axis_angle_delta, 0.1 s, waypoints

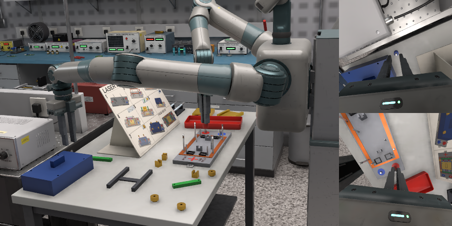R 365 -75 72, 0 0 -100, 85 -52 0, 8. L 797 278 80, 0 0 -100, -28 -96 0, 28. Base. Camera -102 1553 633, 34 -89 -29, -94 -34 -5

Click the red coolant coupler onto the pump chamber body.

right position: 0.2 0.1 -0.6; rotation: 0.40 0.19 0.90 0.3; gripper: 0.0
left position: 0.0 -0.1 0.0
base: 0.0 0.0 0.0
